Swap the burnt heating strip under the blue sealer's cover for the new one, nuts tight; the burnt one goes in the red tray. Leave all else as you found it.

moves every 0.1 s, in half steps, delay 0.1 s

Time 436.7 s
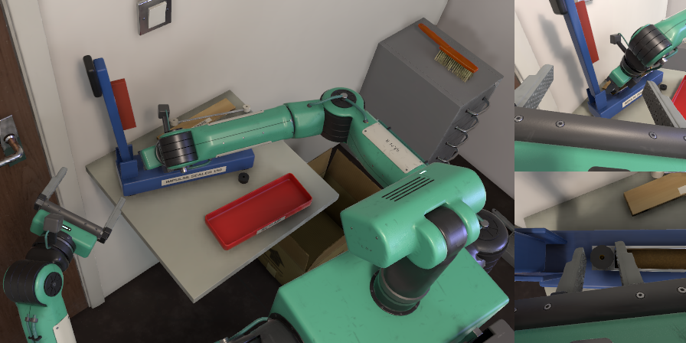C554 R472788465475581553591500542036e574737464 L450736405526507596591531473110e463804301

hold
hold
R506498499500494500484
R504498498500484500500
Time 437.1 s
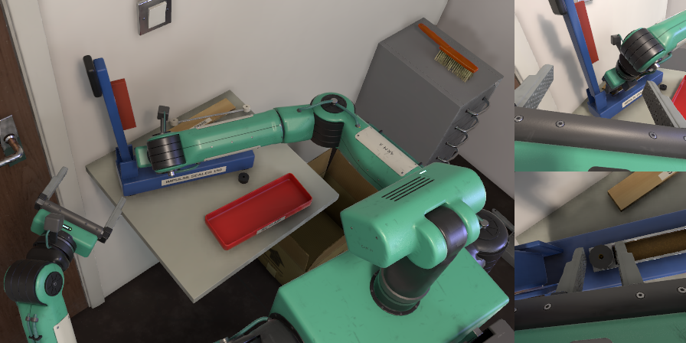C554 R472789465482581556595500530036e571737462 L450735405526507596591531473110e463804301

R502498501500456500500
R500498500500428500500
R499498497500416500500
R499498497501414498490e565492536
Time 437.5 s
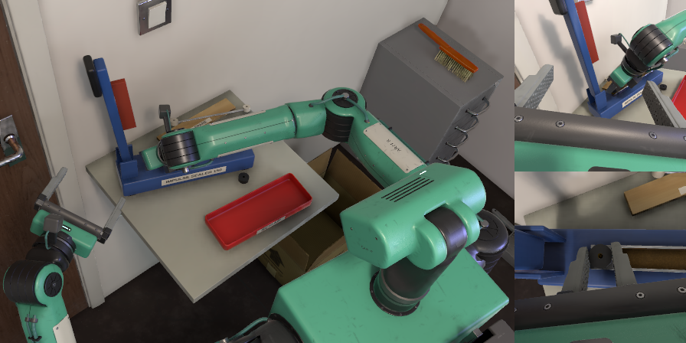C554 R472789464465581547581500559027e580737468 L450735405526507596591531473110e463804301

R501498496501414498500
R502500497501414498500
R502500497500418500500e536502514
R503500495500424500500
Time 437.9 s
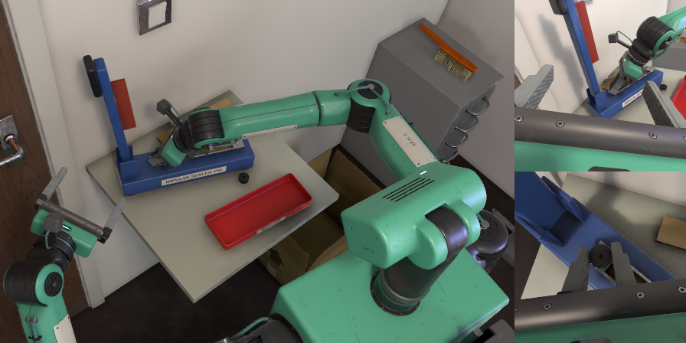C554 R472789463444581516527500596027e594736474 L450735405526507596591531473110e463805301

R503498495500426500500
R503498495500426500500
R503498495500424500500
R505498496500418500500
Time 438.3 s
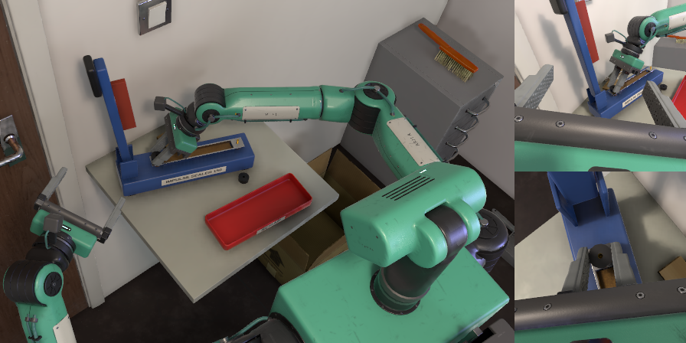C554 R472789463444581482470500595027e596740475 L450736405526507596591531473110e463804301

R505498496502414501500
R505498496500414500500
R505498496499434502510
hold
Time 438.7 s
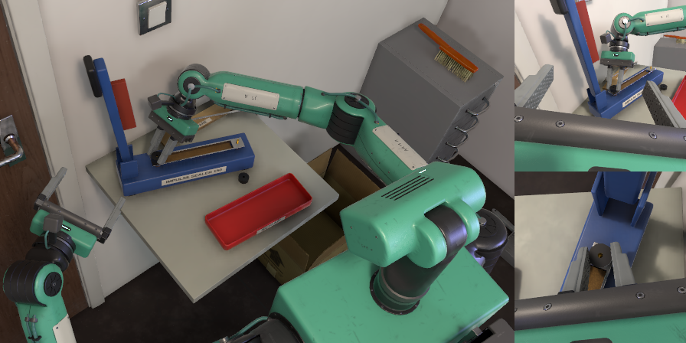C554 R472789462467581452419501558026e582743468 L450736405526507596591531474110e463804301

R501498498500520500500
R499498502502566501500
R499498504502588501500
R501496503499588502500
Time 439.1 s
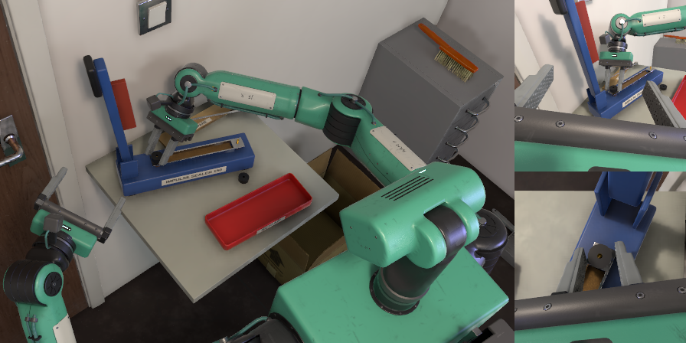C554 R472789462461581457425500567036e586743470 L450736405526507596591531473110e463804301

R499496502499582502500
R501500503500580500500
R502498504500578500500e504468505
R502498504499576502500
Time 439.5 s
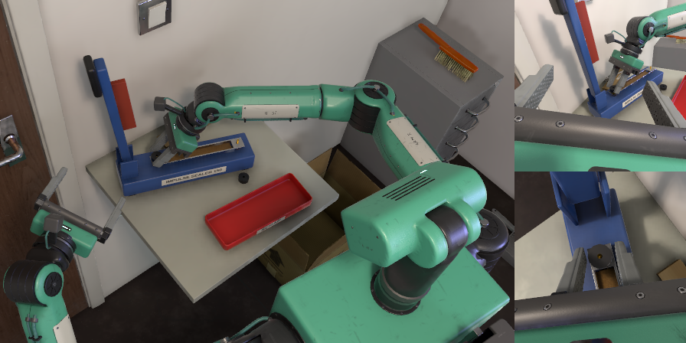C554 R472789463443581489480499598036e596737475 L450735405526507596591531473110e463804301

R504498505499578502500
R504496505500580500500
R503498502500588500500
R505498503502596501500
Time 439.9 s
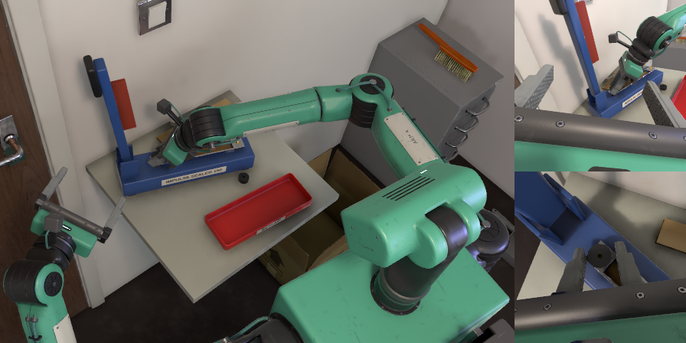C554 R472789464446581522538500592036e592732474 L450735405526507596591531473110e463804301

R505496503502600501500
R507496504500600500500
R507498500500572500500
R507498497500530500500
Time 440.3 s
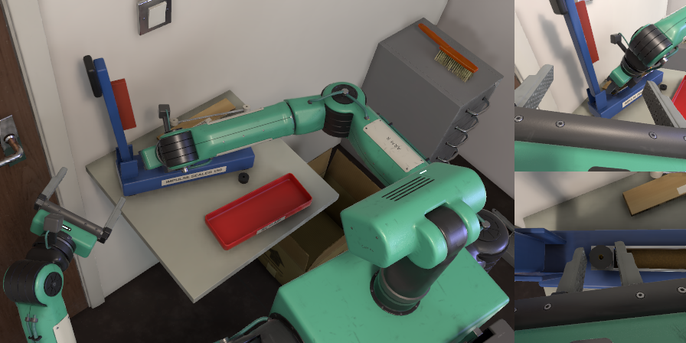C554 R472788465475581553591500542036e574733464 L450736405526507596591531473110e463804301

hold
hold
R502500501500494500485
R500500500500484500500
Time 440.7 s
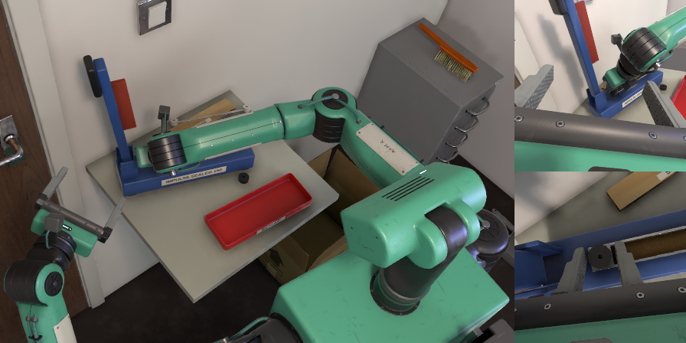C554 R473788465482581556595500530036e571733462 L450735405526507596591531473110e463804301

R500500500500456500500
R501500498500428500500
R499500497500416500500
R501500498498414499500
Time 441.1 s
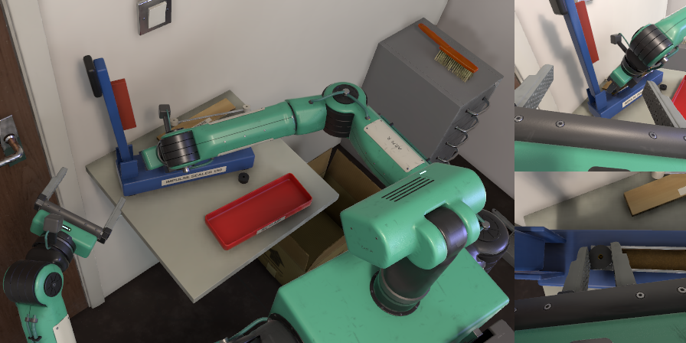C554 R472789464465581548581500559026e579733468 L450735405526507596591531473110e463804301

R502500497499414497490e564500530
R502500497501416498500
R502500497501418498500e536496514
R503500495500422500500
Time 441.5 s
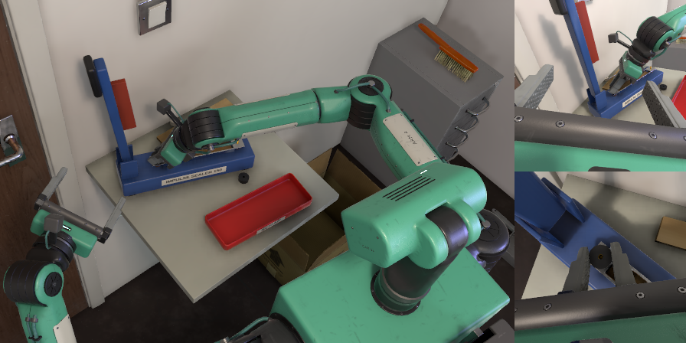C554 R472789463444581516528500596026e593733475 L450735405526507596591531473110e463804301

R505500496500426500500
R505500496500426500500
R505500496501424498500
R507500497501418498500
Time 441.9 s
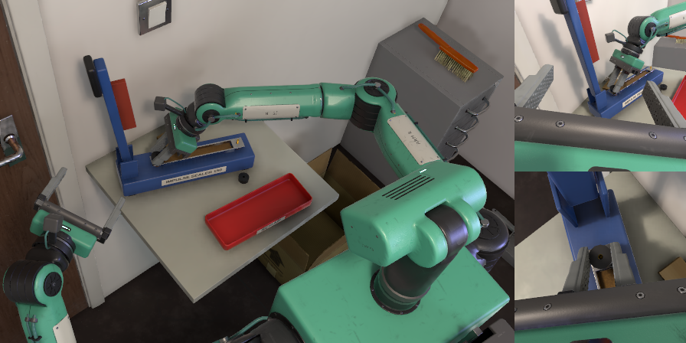C554 R472789462444581482470500595026e596737475 L450736405526507596591531473110e464804301

R507500497500414500500
R506500499500414500500
R506498499500434500510
R504498501500474500500
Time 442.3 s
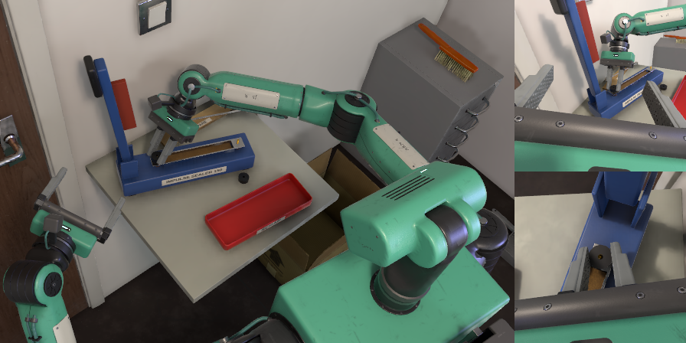C554 R472789462466581452418500558026e583742468 L450735405526507596591531474110e464804301

R502500501500520500500
R501500503500564500500
R501498503500588500500
R500496500501588503500e563466535
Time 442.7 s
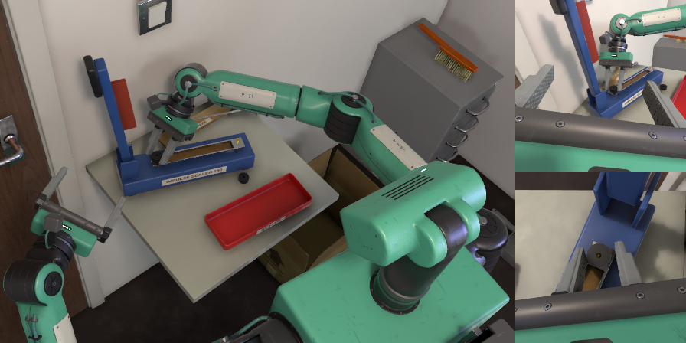C554 R472789462461581456425500566036e586742470 L450736405526507596591531473110e464804301

R499496502501580503500
R499496504500576500500
R501498503498574499500
R503498502499574502500e492486497 Le498500503
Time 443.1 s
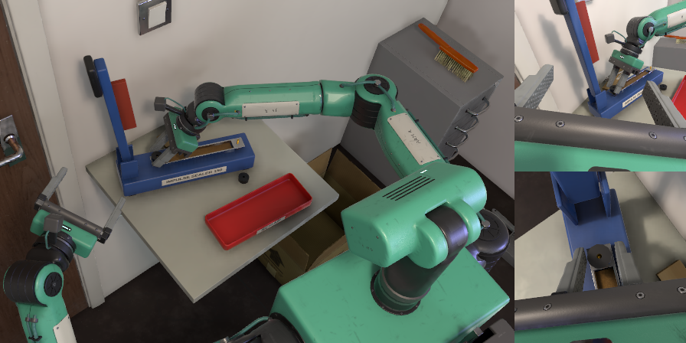C554 R472789463443581488479499598036e596732476 L450735405526507596591531473110e463804301

R505498503499578502500e486536493
R504498505499586502500e463546483
R503498507500592500500
R504496505500598500500e423488463
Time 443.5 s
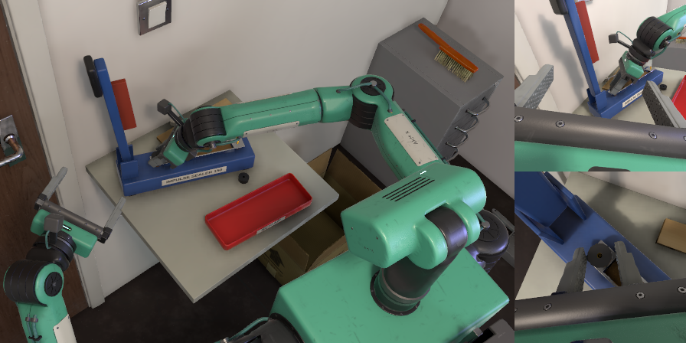C554 R472789464446581522538500593036e592734474 L450735405526507596591531473110e463804301

R505496503502602501500
R505496503502602501500
R507498500500572500500
R507498500501530498500
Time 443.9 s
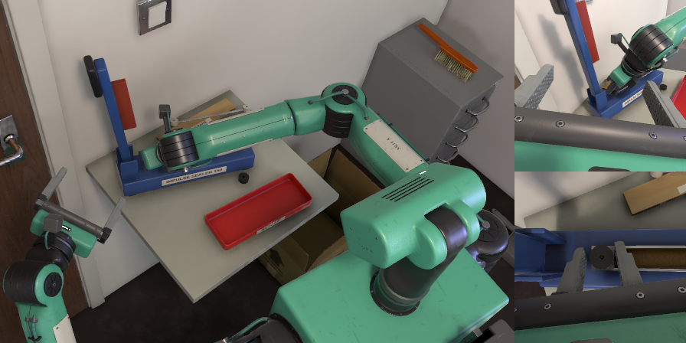C554 R472789465475581553591501542036e574734464 L450736405526507596591531473110e463804301

R506498502
hold
R503498499500500500485
R501498498500496500500
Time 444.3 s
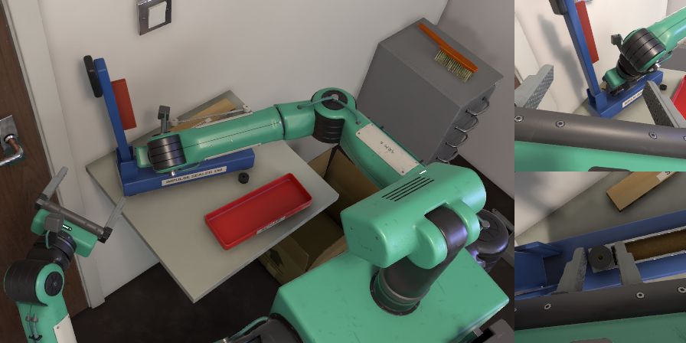C554 R473789465483581556595500530036e571734462 L450735405526507596591531473110e463804301

R501498498500488500500
R501498498500464500500
R499498497498434499500
R499498497498418499500
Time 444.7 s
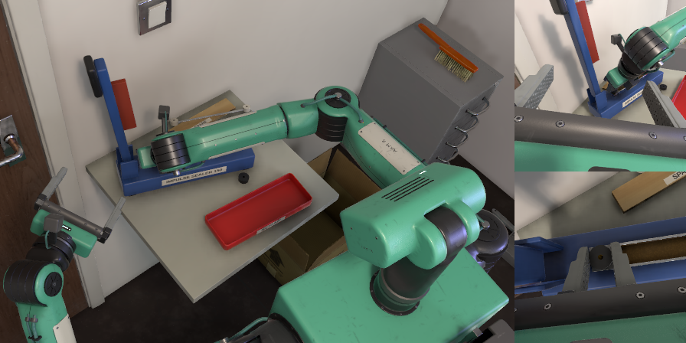C554 R473789465475581554591500542026e574734464 L450735405526507596591531473110e463804301

R501498496500414500490e570494539
R501498496500414500500
R503500495500414500500
R503500495500418500500e541496518
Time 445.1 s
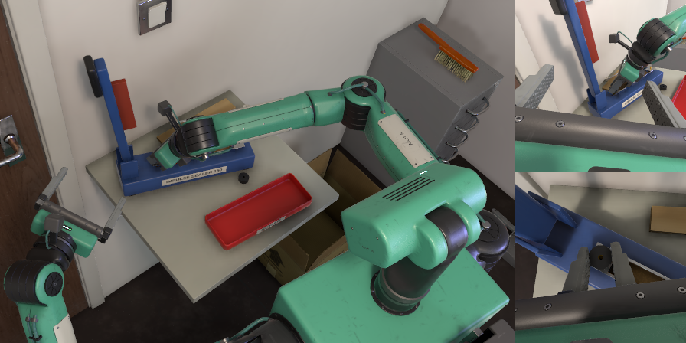C554 R472789464448581528547500588026e590733473 L450735405526507596591531473110e463805301

R503500495501422498500
R505500496501424498500
R505500496500426500500
R505498496500426500500
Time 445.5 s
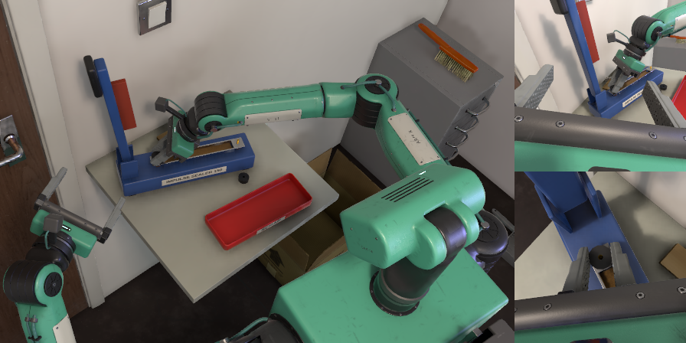C554 R472789463442581493487500599026e596734476 L450736405526507596591531473110e463805301

R505498496501420498500
R507498497501414498500
R507498497500414500500
R506498499500424500510
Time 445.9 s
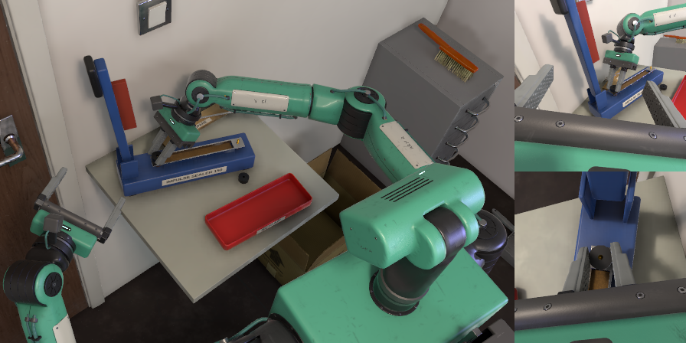C554 R472789462457581461433500574026e589741472 L450735405526507596591531473110e463805301

R504498501
R503498499499506502500
R502498501500552500500
R501498503500584500500
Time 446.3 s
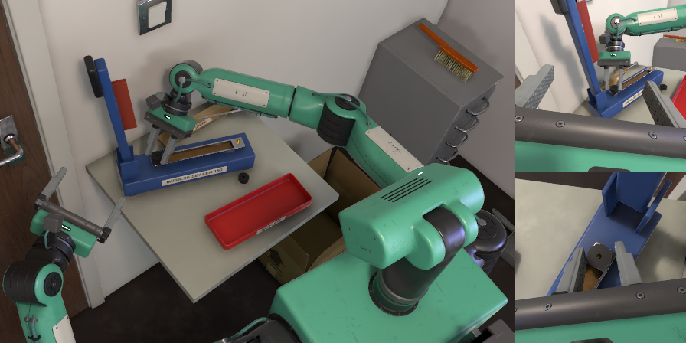C554 R473789462470581450414500551036e580742467 L450736405526507596591531473110e463805302

R501496503499588502500e569468536
R499496502499582502500
R499498502500576500500
R501500503500574500500
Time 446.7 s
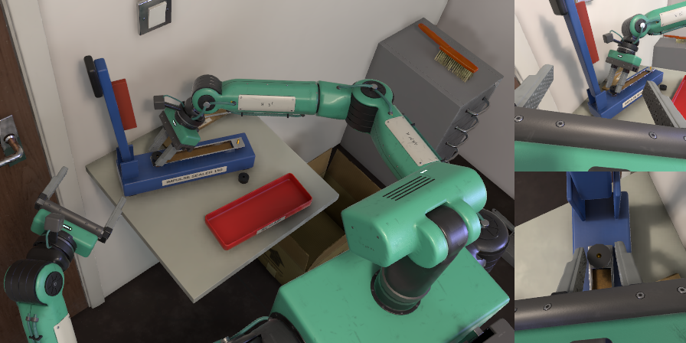C554 R472788463446581477461500592036e595735475 L450735405526507596591531473110e463804301

R502498504500574500500e494474498 Le499500504
R503498502500576500500e486530493
R504498505499584502500e473548487
R503498507499592502500
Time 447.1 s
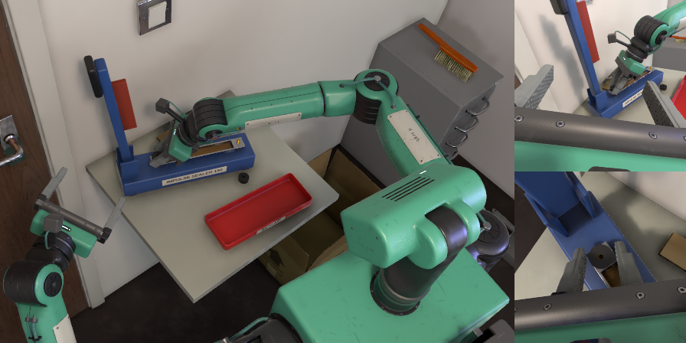C554 R472789463443581510516500599036e595732475 L450735405526507596591531473110e463805302

R504496505500598500500e427496466
R505496503502600501500e410486455
R508496503502602501500
R508498503500584500500
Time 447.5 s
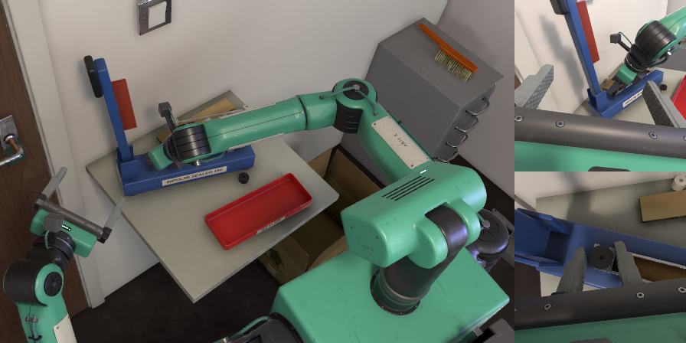C554 R472789464462581545577500563036e581733468 L450735405526507596591531474110e463805302

R507496500501542498500
hold
R504498501500502500500
hold
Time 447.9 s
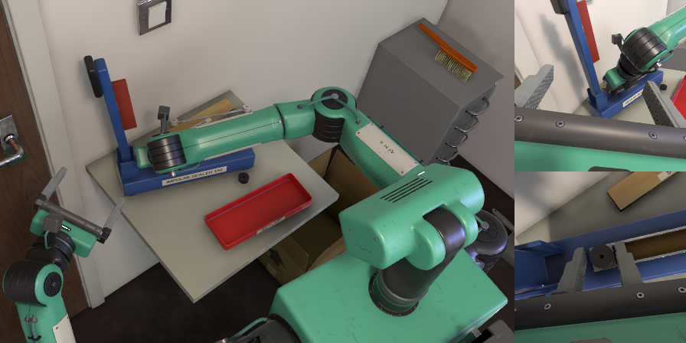C554 R473788464482581556595500530036e571733462 L450736405526507596591531473110e463805302

hold
hold
R503498499500494500485
R504498501500482500500
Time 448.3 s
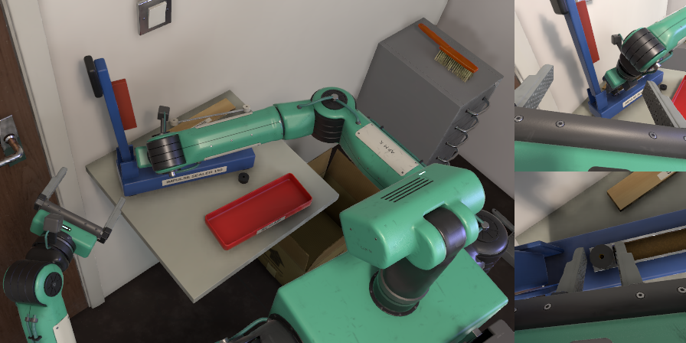C554 R473789464483581556595500530036e571733462 L450736405526507596591531473110e463805302

R503498499500456500500
R499498497498428499500
R499498497498416499500
R501498496500414500500e571496538
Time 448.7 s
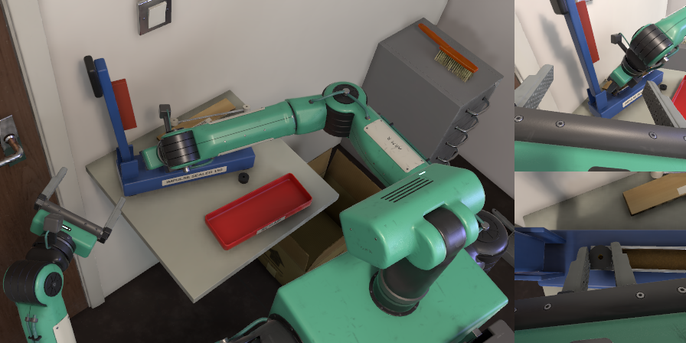C554 R472789464466581547581500559026e580733468 L450735405526507596591531473110e463805302

R501498496500412500490
R503498495501414498500
R503498495500418500500e538496515
R503498495500422500500
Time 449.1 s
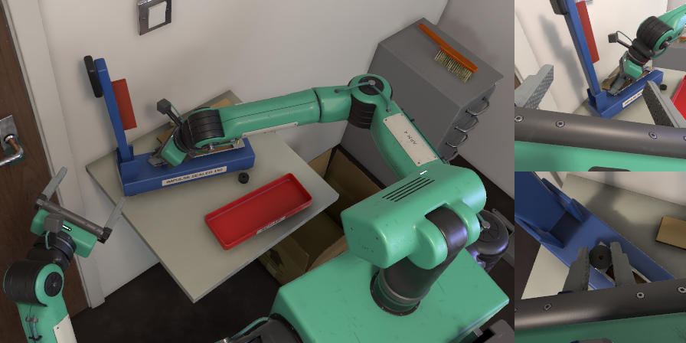C554 R472789463444581516528500596026e593733475 L450735405526507596591531473110e463805302

R505498496500424500500
R505498496500426500500
R505498496500424500500
R507498497500418500500
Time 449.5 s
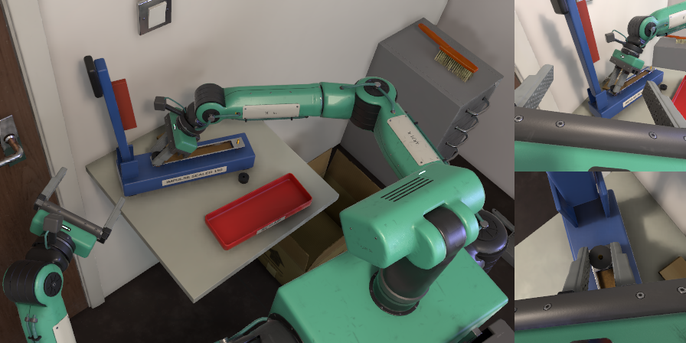C554 R472789462444581482470501595026e596737475 L450736405526507596591531473110e463805302

R507498497500414500500
R506498499500414500500
R506498499499434502510
hold
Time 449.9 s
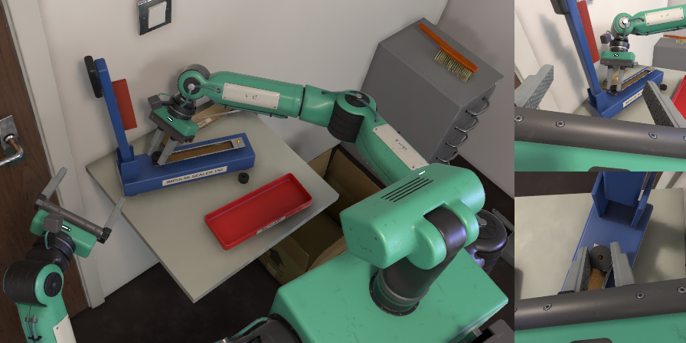C554 R473789462467581452419501558026e583742469 L450735405526507596591531473110e463805302

R501498503502520501500
R499498504502566501500
R501498506502588501500
R501496503500586500500e563462532
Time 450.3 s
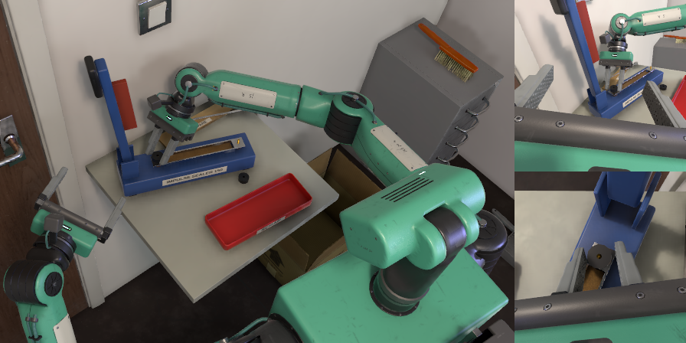C554 R472789462461581456425500567036e586742470 L450736405526507596591531473110e463805302

R500496500499580502500
R499498502499576502500
R502500504500574500500
R504498505500574500500e492486497 Le498500503
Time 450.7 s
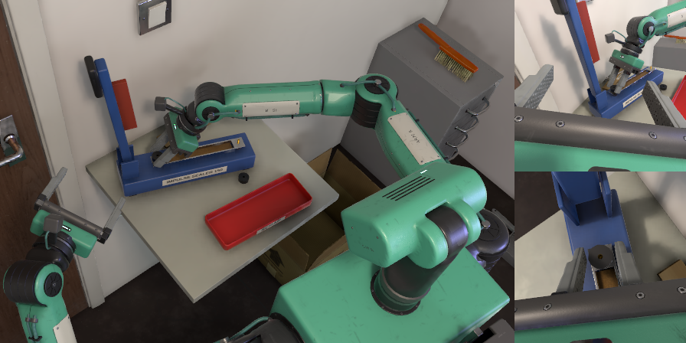C554 R472789463443581487478500598036e596732476 L450735404526507596591531474110e464805301

R503498502500578500500e484540492
R504498505500586500500e463546483
R503496507500594500500
R504498505502600501500e423486463
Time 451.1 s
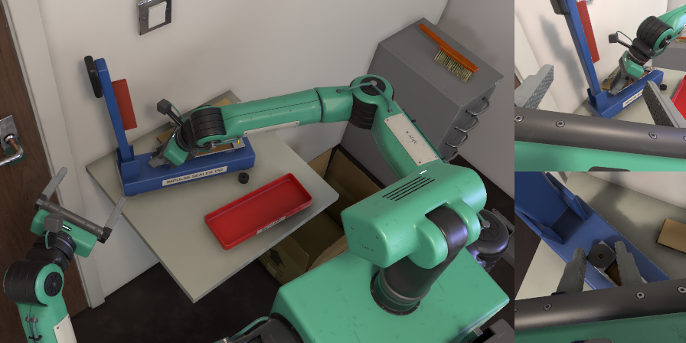C554 R472789464446581522537500593036e592734474 L450735405526507596591531473110e463805302

R505498503502602501500
R506496502502600501500
R507496500500572500500
hold
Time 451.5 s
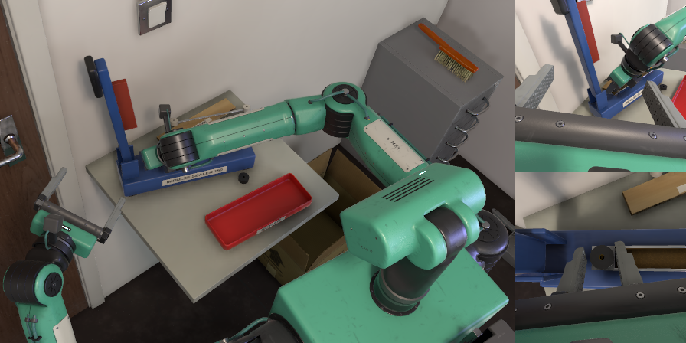C554 R472789464475581553591500542036e575733465 L450736405526507596591531473110e463805302

R506498502500506500500
hold
R503498499501500498485
R502498497501496498500
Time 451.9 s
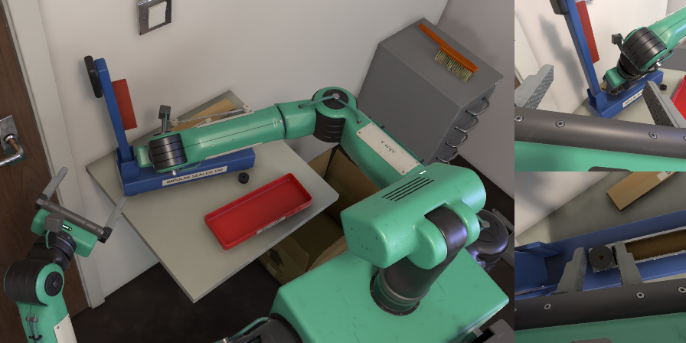C554 R473788465482581556595500530036e571734462 L450735405526507596591531473110e463805302

R502498497500490500500
R501498498498466499500
R499498497498434499500
R499500497500418500490
